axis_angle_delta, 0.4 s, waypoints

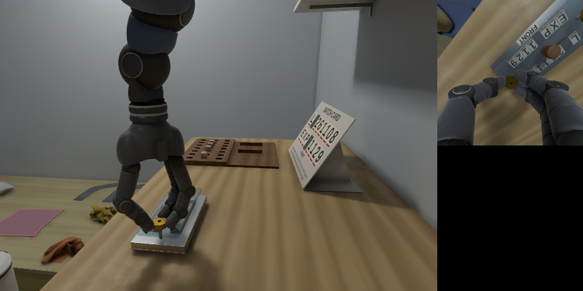R 117 -653 863, 0 0 -100, 71 -71 0, 15, tips 0 -20 176, 15 17 178, -15 19 177. Base. Camera -299 -848 1122, 94 18 -27, 19 -98 -1

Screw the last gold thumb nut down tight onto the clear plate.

position: 0.2 0.0 0.0; rotation: 0.00 0.00 -1.00 33.6; gripper: 0.0; thumb: 0.0 0.8 -0.3; index: 0.0 -0.6 -0.2; middle: 0.0 -0.6 -0.2
base: 0.0 0.0 0.0
